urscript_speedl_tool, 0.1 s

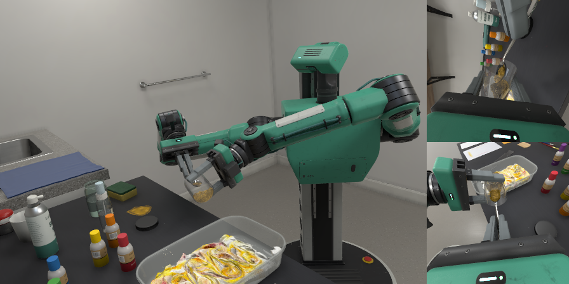R -108 354 870, 28 57 -77, -94 0 -35, 7. L -79 358 776, -80 37 -46, 32 93 19, 57. Camera 480, -3 29 96, 99 10 0

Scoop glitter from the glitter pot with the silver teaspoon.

speedl(in_tool([-0.017, 0.007, -0.053, 0.02, -0.10, 0.03]), a=5) # right
rq_move(255) # right
speedl(in_tool([0.000, 0.000, 0.000, 0.00, 0.00, 0.00]), a=5) # left
rq_move(162) # left
